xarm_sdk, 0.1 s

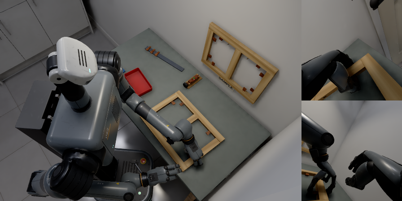R 371 -79 152, 74 35 -57, 61 1 79, 25, tips 17 26 123, 25 67 124, 6 68 124, -13 40 67. L 463 14 18, 4 -2 -100, -66 75 -4, 56, tips 16 -8 124, 27 -80 125, 6 -81 125, -13 -41 58. Base. Camera 333 -320 1226, -9 48 -87, 99 10 -5
right.set_servo_cartesian([371.4, -79.1, 152.0, 125.9, -11.9, 106.5])
right.set_gripper_position(223)
right.move_thumb(17.0, 25.7, 123.3)
right.move_index(25.4, 67.4, 124.3)
right.move_middle(5.6, 67.5, 124.2)
right.move_ring(-13.1, 40.3, 66.9)
left.set_servo_cartesian([463.4, 14.3, 17.6, -177.7, 0.7, -138.7])
left.set_gripper_position(493)
left.move_thumb(16.2, -8.3, 123.6)
left.move_index(26.6, -80.3, 124.9)
left.move_middle(5.6, -80.6, 124.7)
left.move_ring(-13.3, -40.9, 58.1)
base.move(0.0, 0.0, 0.0)

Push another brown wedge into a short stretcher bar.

right.set_servo_cartesian([371.4, -78.9, 152.0, 125.9, -11.9, 106.5])
right.move_thumb(16.5, 25.5, 123.2)
right.move_index(25.2, 67.6, 124.4)
right.move_middle(5.6, 67.6, 124.2)
right.move_ring(-13.1, 40.3, 67.0)
left.set_servo_cartesian([463.5, 14.5, 17.2, -177.7, 0.7, -138.7])
left.set_gripper_position(567)
left.move_thumb(16.2, -3.3, 123.6)
left.move_index(27.6, -86.3, 124.8)
left.move_middle(5.6, -86.6, 124.7)
left.move_ring(-13.3, -40.9, 59.1)
base.move(-0.2, 0.0, 0.0)
